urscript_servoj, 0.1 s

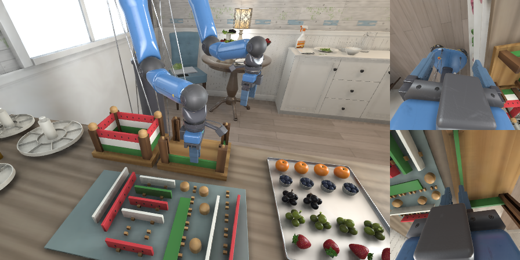R joints 24 16 81 0 -97 135, 498 -404 90, 1 0 -100, -36 93 0, 20. L joints -27 26 80 0 -106 27, 532 -14 164, 0 0 -100, 0 -100 0, 94. Torso joints 804. Base. Camera 767 -806 539, -46 68 -57, 83 55 -1
servoj([0.4252, 0.2847, 1.4119, 0.0015, -1.6904, 2.3513]) # right
rq_move(201) # right
servoj([-0.4712, 0.4495, 1.3931, 0.0002, -1.8429, 0.4712]) # left
rq_move(0) # left
set_torso([0.804])
set_base([0.000, 0.000, 0.0000])

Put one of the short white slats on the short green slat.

servoj([0.5261, 0.2713, 1.4393, 0.0017, -1.7049, 2.2330]) # right
rq_move(190) # right
